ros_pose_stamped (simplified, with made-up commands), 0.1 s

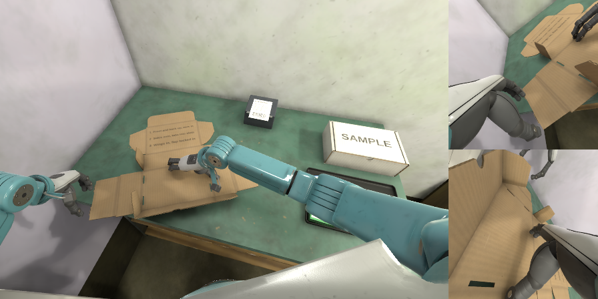R 501 -14 -3, 20 -9 -97, 47 88 2, 96, tips 15 -37 105, 21 130 107, 4 131 108. L 453 306 68, -14 0 -99, -99 4 14, 70, tips 15 -4 124, 21 -89 125, 4 -90 125. Base. Head -15 52. Camera 110 -19 615, 60 -16 -79, -26 -97 0
right_pose: {position: {x: 0.5009, y: -0.0144, z: -0.0034}, orientation: {x: 0.239, y: 0.965, z: -0.019, w: 0.110}}
right_gripper: {position: 0.0960}
right_thumb: {thumb_x: 0.0151, thumb_y: -0.0369, thumb_z: 0.1054}
right_index: {index_x: 0.0212, index_y: 0.1296, index_z: 0.1068}
right_middle: {middle_x: 0.0041, middle_y: 0.1312, middle_z: 0.1082}
left_pose: {position: {x: 0.4530, y: 0.3062, z: 0.0678}, orientation: {x: 0.691, y: -0.719, z: -0.049, w: 0.049}}
left_gripper: {position: 0.0701}
left_thumb: {thumb_x: 0.0152, thumb_y: -0.0043, thumb_z: 0.1242}
left_index: {index_x: 0.0209, index_y: -0.0891, index_z: 0.1252}
left_middle: {middle_x: 0.0041, middle_y: -0.0897, middle_z: 0.1252}
base: {forward: 0.0000, left: 0.0000, turn_left: 0.000}
head: {pan: -0.260, tilt: 0.907}

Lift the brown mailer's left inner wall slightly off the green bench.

right_pose: {position: {x: 0.4981, y: -0.0169, z: -0.0140}, orientation: {x: 0.234, y: 0.966, z: -0.025, w: 0.108}}
right_thumb: {thumb_x: 0.0162, thumb_y: -0.0325, thumb_z: 0.1096}
right_index: {index_x: 0.0246, index_y: 0.1247, index_z: 0.1105}
right_middle: {middle_x: 0.0041, middle_y: 0.1302, middle_z: 0.1082}
left_pose: {position: {x: 0.4309, y: 0.3334, z: 0.0421}, orientation: {x: 0.692, y: -0.719, z: -0.051, w: 0.050}}
left_gripper: {position: 0.0700}
left_thumb: {thumb_x: 0.0151, thumb_y: -0.0044, thumb_z: 0.1242}
left_middle: {middle_x: 0.0042, middle_y: -0.0903, middle_z: 0.1253}
base: {forward: -0.0001, left: -0.0001, turn_left: -0.001}
